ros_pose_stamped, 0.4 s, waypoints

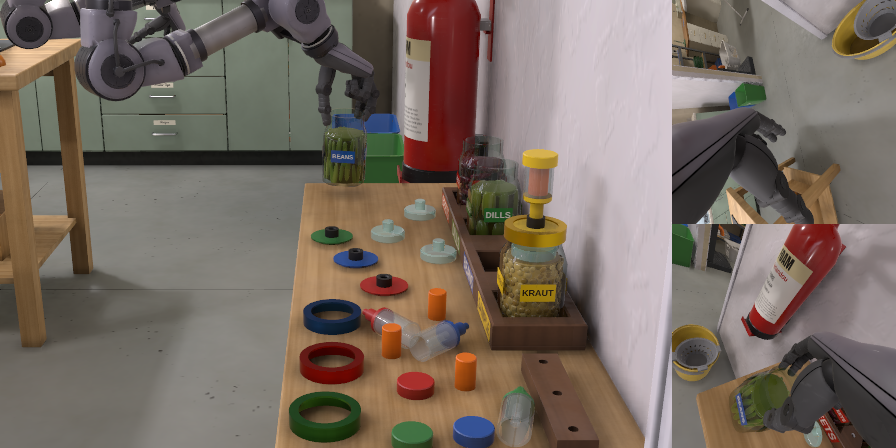R 403 -268 146, 0 0 -100, 99 11 0, 57, tips 15 11 125, 24 82 125, 5 84 126, -12 41 58, -27 38 54. L 274 437 180, -48 48 -73, -88 -29 39, 96, tips 15 12 123, 26 -105 124, 5 -106 125, -16 -106 122, -40 -102 103. Base. Camera -376 -1706 507, 44 84 -33, 88 -47 0
right_pose: {position: {x: 0.4033, y: -0.2678, z: 0.1462}, orientation: {x: -0.666, y: -0.746, z: -0.002, w: 0.001}}
right_gripper: {position: 0.0571}
right_thumb: {thumb_x: 0.0150, thumb_y: 0.0107, thumb_z: 0.1248}
right_index: {index_x: 0.0237, index_y: 0.0820, index_z: 0.1254}
right_middle: {middle_x: 0.0050, middle_y: 0.0836, middle_z: 0.1255}
right_ring: {ring_x: -0.0115, ring_y: 0.0405, ring_z: 0.0580}
right_little: {little_x: -0.0272, little_y: 0.0379, little_z: 0.0535}
left_pose: {position: {x: 0.2744, y: 0.4374, z: 0.1805}, orientation: {x: -0.716, y: 0.595, z: 0.363, w: 0.031}}
left_gripper: {position: 0.0960}
left_thumb: {thumb_x: 0.0150, thumb_y: 0.0120, thumb_z: 0.1231}
left_index: {index_x: 0.0259, index_y: -0.1054, index_z: 0.1244}
left_middle: {middle_x: 0.0050, middle_y: -0.1062, middle_z: 0.1253}
left_ring: {ring_x: -0.0161, ring_y: -0.1064, ring_z: 0.1217}
left_little: {little_x: -0.0397, little_y: -0.1020, little_z: 0.1032}
base: {forward: 0.0000, left: 0.0000, turn_left: 0.000}

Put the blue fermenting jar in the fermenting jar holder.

right_pose: {position: {x: 0.3902, y: -0.3747, z: 0.1718}, orientation: {x: -0.829, y: -0.560, z: 0.000, w: 0.002}}
right_gripper: {position: 0.0422}
right_thumb: {thumb_x: 0.0179, thumb_y: 0.0467, thumb_z: 0.1167}
right_index: {index_x: 0.0217, index_y: 0.0628, index_z: 0.1225}
right_middle: {middle_x: 0.0050, middle_y: 0.0633, middle_z: 0.1205}
right_ring: {ring_x: -0.0115, ring_y: 0.0413, ring_z: 0.0565}
right_little: {little_x: -0.0273, little_y: 0.0394, little_z: 0.0507}
left_pose: {position: {x: 0.2742, y: 0.4363, z: 0.1800}, orientation: {x: -0.716, y: 0.596, z: 0.363, w: 0.030}}
base: {forward: -0.0001, left: -0.0001, turn_left: 0.000}
